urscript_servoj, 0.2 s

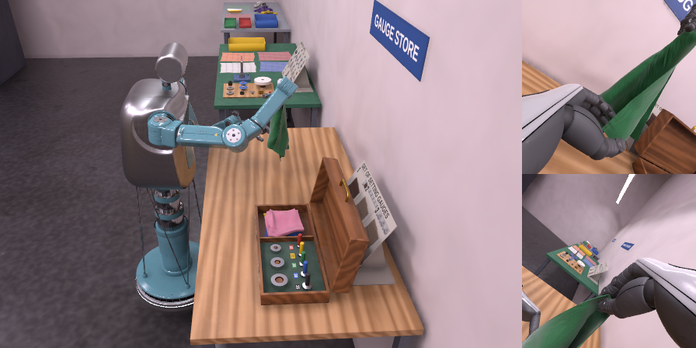R joints 91 18 -43 65 107 -76 -38, 557 -13 415, 5 49 -87, 8 87 50, 0, tips 15 43 125, 23 52 126, 5 48 125. L joints 14 12 -25 123 19 -40 84, 493 6 205, 30 -94 -14, -95 -30 0, 32, tips 15 -24 124, 24 -70 126, 6 -70 125. Torso joints 329. Base. Camera 368 -1783 1143, 5 84 -53, 100 -5 0
servoj([1.5960, 0.3061, -0.7520, 1.1275, 1.8755, -1.3343, -0.6685]) # right
rq_move(255) # right
set_thumb([0.015, 0.043, 0.125]) # right
set_index([0.023, 0.052, 0.126]) # right
set_middle([0.005, 0.048, 0.125]) # right
servoj([0.2455, 0.2129, -0.4447, 2.1417, 0.3313, -0.6950, 1.4635]) # left
rq_move(171) # left
set_thumb([0.015, -0.024, 0.124]) # left
set_index([0.024, -0.070, 0.126]) # left
set_middle([0.006, -0.070, 0.125]) # left
set_torso([0.329])
set_base([0.000, 0.000, 0.0000])

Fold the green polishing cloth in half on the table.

set_thumb([0.017, 0.066, 0.115]) # right
set_index([0.021, 0.040, 0.121]) # right
set_middle([0.005, 0.037, 0.119]) # right
servoj([0.2663, 0.2137, -0.4779, 2.1257, 0.2903, -0.6870, 1.5066]) # left
rq_move(170) # left
set_thumb([0.015, -0.023, 0.124]) # left
set_index([0.024, -0.071, 0.126]) # left
set_base([0.000, 0.000, -0.0001])
